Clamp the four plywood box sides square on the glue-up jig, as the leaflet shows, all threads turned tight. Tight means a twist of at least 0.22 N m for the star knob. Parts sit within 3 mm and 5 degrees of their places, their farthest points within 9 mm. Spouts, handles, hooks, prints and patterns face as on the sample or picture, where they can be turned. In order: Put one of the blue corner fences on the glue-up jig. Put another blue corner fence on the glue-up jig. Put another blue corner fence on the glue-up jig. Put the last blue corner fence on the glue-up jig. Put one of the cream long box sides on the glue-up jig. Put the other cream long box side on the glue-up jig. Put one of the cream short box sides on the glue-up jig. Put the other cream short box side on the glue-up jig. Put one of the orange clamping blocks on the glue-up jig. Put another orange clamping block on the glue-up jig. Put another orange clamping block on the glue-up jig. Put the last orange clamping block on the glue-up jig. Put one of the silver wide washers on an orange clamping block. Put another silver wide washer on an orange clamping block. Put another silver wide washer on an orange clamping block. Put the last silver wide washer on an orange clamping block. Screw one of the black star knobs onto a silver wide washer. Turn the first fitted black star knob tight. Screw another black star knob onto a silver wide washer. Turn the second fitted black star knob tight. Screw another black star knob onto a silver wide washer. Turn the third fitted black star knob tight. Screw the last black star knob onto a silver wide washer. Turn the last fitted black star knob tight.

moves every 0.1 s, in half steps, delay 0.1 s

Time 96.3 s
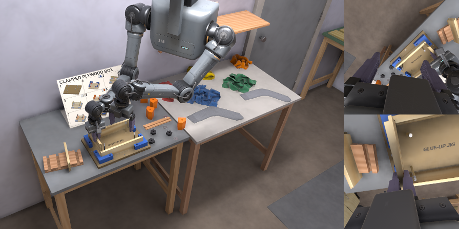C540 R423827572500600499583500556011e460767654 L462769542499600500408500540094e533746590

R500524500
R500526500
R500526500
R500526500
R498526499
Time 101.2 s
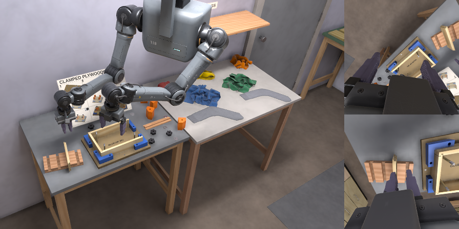C540 R384816575500600500583500555022e439765646 L453769535499600500408500539094e523746583

R506528454500512500500
R508538437500516500500
R509542425500518500500
R509542425500518500500
R510538436499516502500
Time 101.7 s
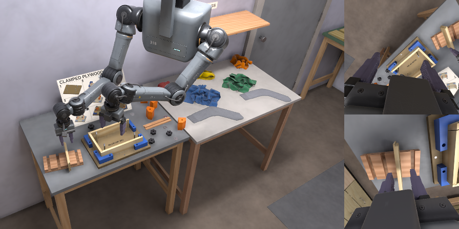C540 R387826558500600501590500543038e438759630 L453769535499600500408500539094e523746583

R508532452499512502500
R504528473500508500500
R500520487
R500512497
hold
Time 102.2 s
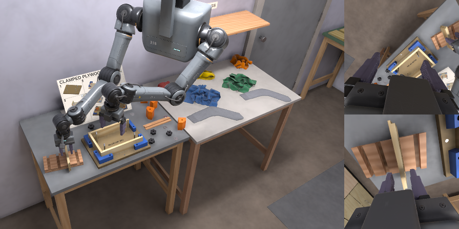C540 R388833551500600501593500537038e437753621 L452769535499600500408500539094e523746583

hold
hold
R500510500500500500494
R500520500
R501526498
R501528498
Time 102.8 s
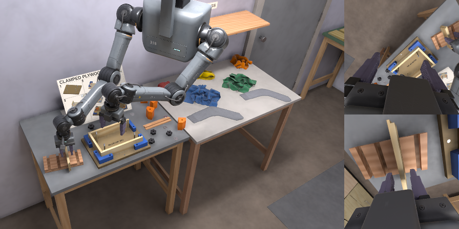C540 R388836551500600500593500537032e436752620 L453769535499600500408500539094e523746583

R500526500
R499520502
hold
R500502500
hold
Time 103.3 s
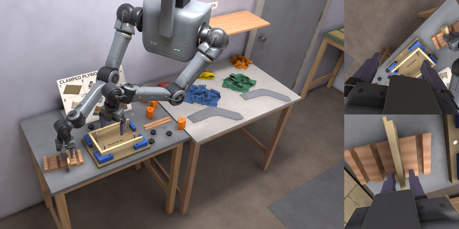C540 R388841551500600500593500537032e435751618 L452769535499600500408500539094e523746583

hold
R500500500499500502468
hold
hold
hold
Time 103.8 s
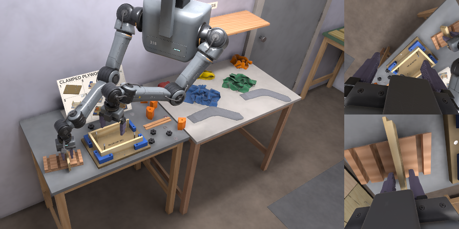C540 R388841551499600500593501537032e436751619 L453769535499600500408500539094e523746583

hold
hold
R500496500
R500482500
R500464500
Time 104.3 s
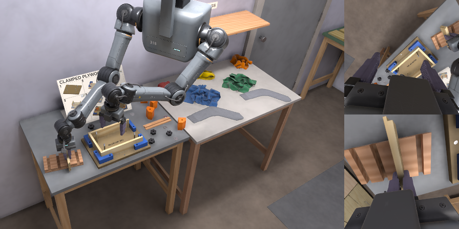C540 R388841551499600500593501537011e436751619 L453769535499600500408500539094e523746583

R506438505
R517416511
R540420527501498498500
R561434539501496498500
R579458549501494498500
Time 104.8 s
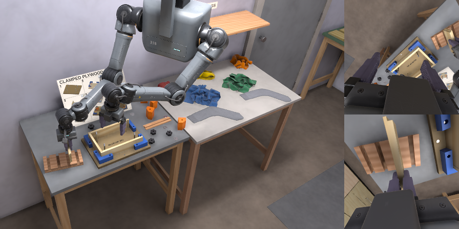C540 R394822555499600499593501538011e441761632 L452769535499600500408500539094e523746583

R585478554501494498500
R588488556501494498500
R588490556501494498500e517524583
R588492556501494498500
R587492558500494500500
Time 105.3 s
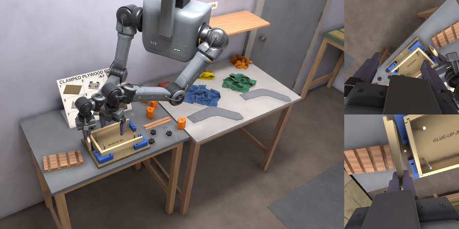C540 R417816570500600499590501543011e445768655 L453769535499600500408500539094e523746583

R586492556500494500500
R586492556503494500500
R587490555503494500500
R585490554500494500500
R587490555501494498500
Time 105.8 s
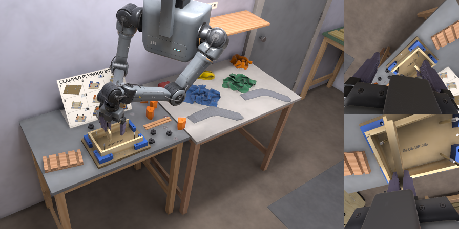C540 R441813585499600500588501548011e442768673 L453769535499600500408500539094e523746583

R587490555501494498500
R585490554500494500500
R585492554500494500500
R579502551501494498500
R572514545501494498500
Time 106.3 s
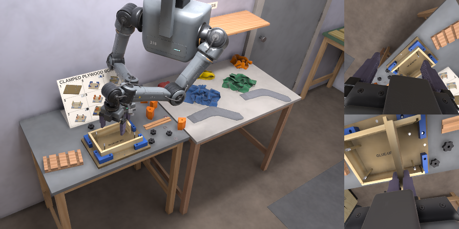C540 R463811599499600500585501553011e435766681 L452769535499600500408500539094e523746583

R552532532
R530546517500498500500
R515542507
R503530503
R497516500
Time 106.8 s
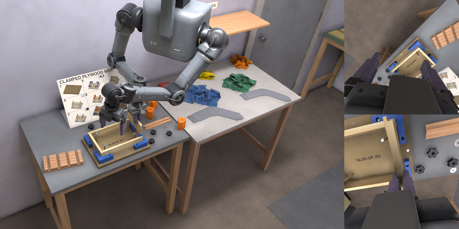C540 R475819607500600500583500556011e437765685 L453769535500600500408500539094e523746583

hold
hold
R498502499
R500506497
R500510497
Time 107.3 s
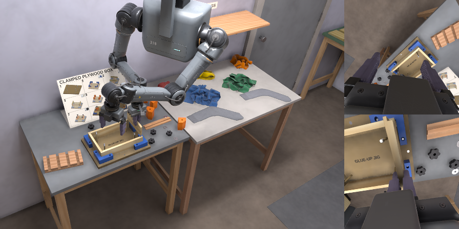C540 R475822607500600500583500556011e439766686 L452769535499600500408500539094e523746583

R500510500
R499510502
R500508500498500499500
R501504498
R500502500
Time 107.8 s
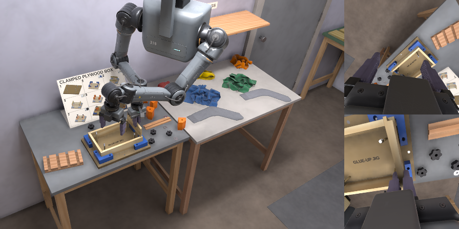C540 R475824607500600500583500556011e442766687 L452769535499600500408500539094e523746583

hold
hold
R500508500
R500516500
R502522501
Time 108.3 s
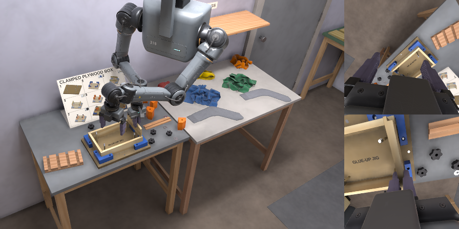C540 R475825607500600499583500555011e443766688 L452769535499600500408500539094e523746583

R500524500
R498526499
R500526500
R500526500
R502528501
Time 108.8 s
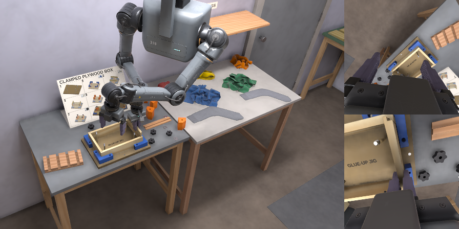C540 R475832607500600499583500555011e449766689 L453769535499600500408500539094e523746583

R502526501
R502520501
R502514501
R502510501
hold
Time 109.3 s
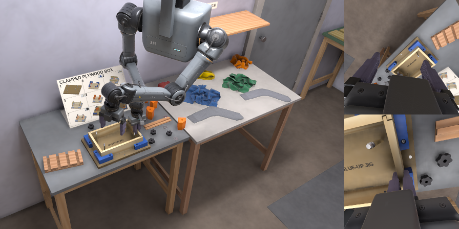C540 R475839607500600499583500556011e455767690 L452769535499600500408500539094e523746583

R500502500
hold
hold
R500502500500500500511 L511512499
R500500500 L525528497
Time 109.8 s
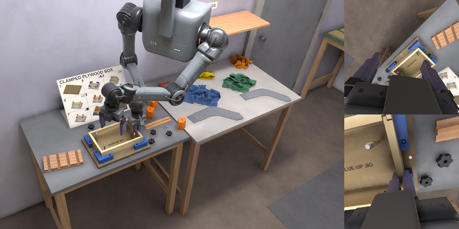C540 R475839607500600500583500555011e455767690 L453770535499600500408500540094e524747584

R502486501 L546550494
R501464498 L560566489
R501434498500496500500 L567574490
R503414497500488500500 L569576491
R507418498500470500500e437494480 L567576490
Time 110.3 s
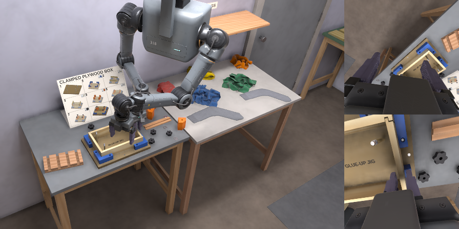C540 R476828607500600499582500558022e442766687 L467786533499600500408500539094e537757589

R514432496500450500500 L568576488
R519458495500436500500 L570576490
R519482492500430500500 L569576491
R522496492503428500500 L563570492501500498500
R521500494502428501500 L552562493
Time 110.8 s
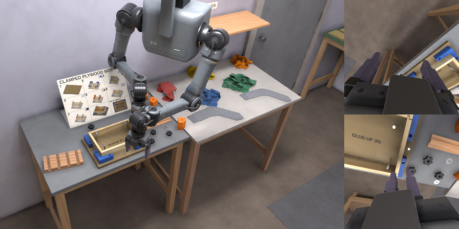C540 R480816605500600499541501591022e440766684 L486807531500600500408500539094e549764596

R518500491500430500500 L531544494
R519500492500430500500 L513530497
R519500492500428500500 L503514500
R519498492500428500500
R521500494500428500500
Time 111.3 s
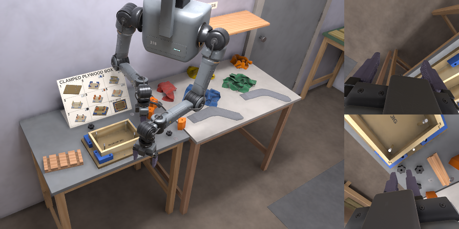C540 R485816603500600500473500596022e444767683 L492816530500600500408500540094e552765597

R519500492500430500500 L500500500
R516500493500436500500
R515500494500446500500
R511500496500462500500
R507500498500476500500
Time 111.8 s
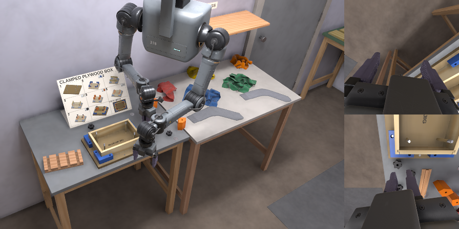C540 R490816601500600500424500565022e449768681 L492816530500600500408500539094e552765597

hold
R500500500500498500500
R500500500
hold
B500501499
B501507492
B503518479
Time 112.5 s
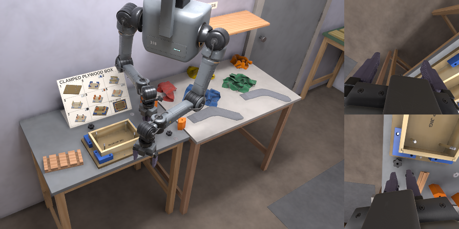C540 R490816601500600500419500559022e449768681 L492816530500600500408500540094e552765597

B506531463
B509542450
B512550440
B513555433
B514558430
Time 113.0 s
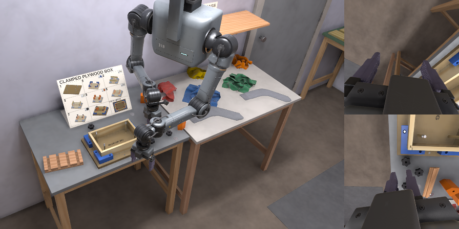C540 R499816594500600500431500573022e476768679 L488816523500600500417500555094e559765576

B514557430
B513553434
B511547442
B509539453
B506528466
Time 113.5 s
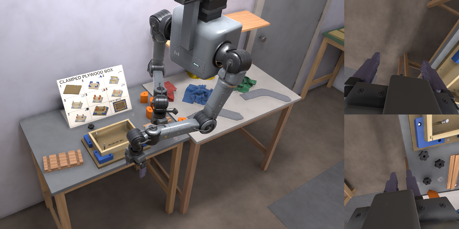C540 R508816580500600500451500587022e505768670 L480816515500600500433500574094e562765550

B503515481
B501504493
B499499495
B497499489
B496500480
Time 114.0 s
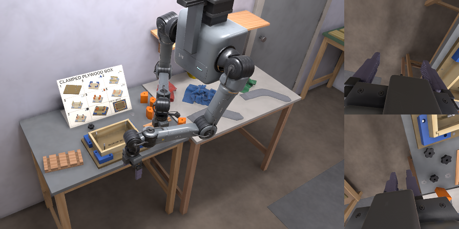C540 R509816578500600500456500590022e509768668 L477816514500600500437500578094e562765546

B495500472
B494500464
B492501458
B491501452
B490501446
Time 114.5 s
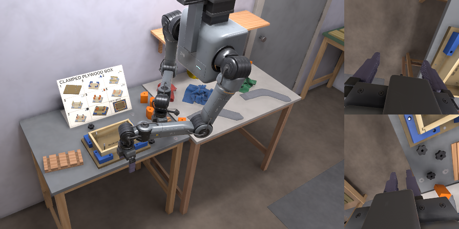C540 R508816586500600500467500594022e519768675 L469816526500600500446500584094e557765548

B490500441
B489500436
B488501432
B486501428
B486501424
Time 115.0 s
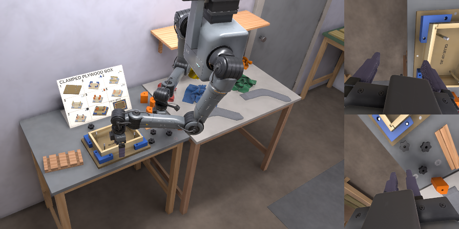C540 R509816601500600500490500599022e540768686 L457816552500600500467500594094e547765553

B486501422
B486501420
B485501418
B485501417
B485501418
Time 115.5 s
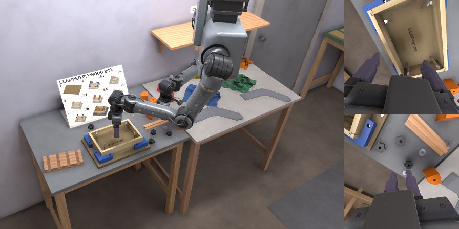C540 R516816622500600500523500597022e577768691 L451816592500600500500500600094e535765565

B486501419
B486500420
B486500421
B486501424
B487501427
